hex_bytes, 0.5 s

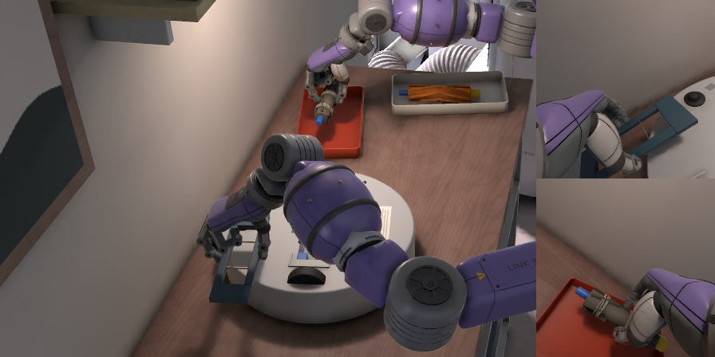R 20 985 1609, -1 100 -1, -96 0 29, 19, tips 15 23 124, 16 69 125, 6 45 63, -10 42 56. L -145 926 1073, 0 100 0, 99 0 -16, 54, tips 15 -12 125, 23 -81 125, 6 -81 125, -11 -43 56. Base. Camera 1064, -6 59 80, 99 11 0

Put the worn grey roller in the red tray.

8037D39EB7FF7E67FFF7B80080080080080080080080080080080080080080080080080080095F8008008008008008007F57F1802800800800800800800
